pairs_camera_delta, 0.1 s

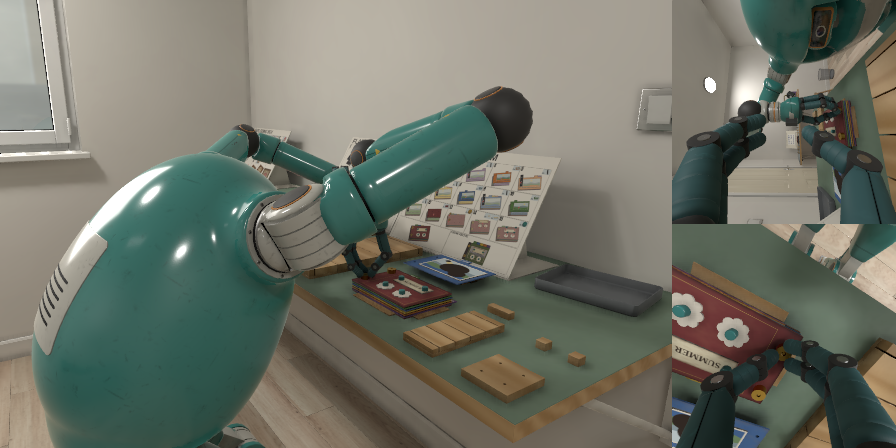R 62 96 1017, -1 97 25, -89 -12 43, 5, tips 0 -14 144, 12 8 145, -12 7 145. L 16 -77 1179, 1 21 -98, 9 97 21, 39, tips 0 29 146, 12 -28 146, -12 -28 147. Base. Camera 378, 0 -97 -24

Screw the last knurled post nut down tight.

R: position x=+0 y=+2 z=+0 grip=+3 thumb thumb_x=+0 thumb_y=-2 thumb_z=+0 index index_x=+0 index_y=+2 index_z=+0 middle middle_x=+0 middle_y=+2 middle_z=+0 | L: position x=+0 y=+0 z=+0 rotation rx=-0.1 ry=+0.0 rz=+0.1 grip=-1 thumb thumb_x=+0 thumb_y=+0 thumb_z=+0 index index_x=+0 index_y=+0 index_z=+0 middle middle_x=+0 middle_y=+0 middle_z=+0
